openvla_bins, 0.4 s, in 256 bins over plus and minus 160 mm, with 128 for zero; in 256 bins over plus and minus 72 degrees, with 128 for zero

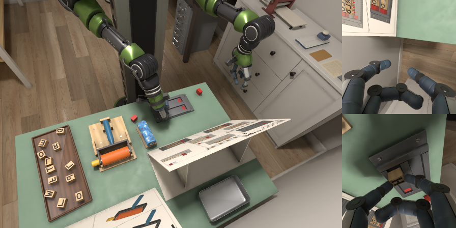R -20 -22 802, 28 32 90, -10 -93 36, 0, tips 0 -19 146, 12 18 147, -12 -22 98. L 302 -133 800, 15 82 55, -39 -46 79, 8, tips 0 24 146, 12 -23 147, -12 21 97. Base. Camera 719, 12 -52 -85

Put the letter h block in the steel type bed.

126 132 132 127 128 129 0 128 128 128 128 128 128 128 128 128 128 128 128 128 128 128 15 128 128 128 128 128 128 128 128 128 128 128 128
